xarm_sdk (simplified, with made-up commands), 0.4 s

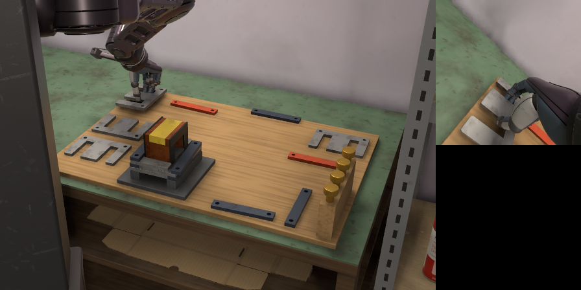R 620 -263 34, 0 0 -100, 84 -54 -1, 34, tips 12 17 104, 20 63 105, 6 63 105, -8 35 48, -18 34 43. Base. Camera -756 -202 700, 85 -15 -51, -17 -98 1
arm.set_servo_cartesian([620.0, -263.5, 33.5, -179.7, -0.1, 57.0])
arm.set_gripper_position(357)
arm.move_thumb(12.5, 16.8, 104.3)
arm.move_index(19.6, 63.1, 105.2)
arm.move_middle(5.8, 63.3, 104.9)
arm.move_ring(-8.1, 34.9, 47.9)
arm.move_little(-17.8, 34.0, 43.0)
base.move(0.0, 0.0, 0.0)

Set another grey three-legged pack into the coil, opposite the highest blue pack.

arm.set_servo_cartesian([620.4, -262.8, 40.5, -179.7, -0.1, 57.0])
arm.set_gripper_position(205)
arm.move_thumb(16.4, 53.4, 89.2)
arm.move_index(17.7, 43.4, 100.0)
arm.move_middle(4.9, 45.2, 98.6)
arm.move_ring(-8.2, 34.9, 48.0)
arm.move_little(-17.8, 34.8, 43.1)
base.move(-0.1, 0.1, 0.0)
